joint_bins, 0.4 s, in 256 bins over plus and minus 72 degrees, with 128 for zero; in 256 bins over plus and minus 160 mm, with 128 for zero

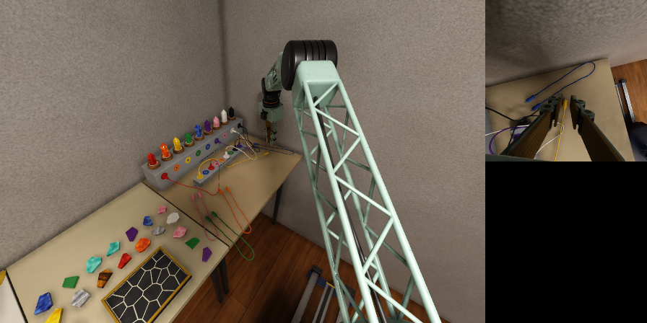R joints -2 62 59 -6 57 65, 1070 -2 101, 5 -9 -99, -87 -50 0, 22. Torso joints 155. Base. Head -2 40. Camera 65 207 775, 77 -3 -64, -4 -100 0

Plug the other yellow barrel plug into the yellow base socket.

126 128 134 128 121 128 32 128 128 128 128 128 128
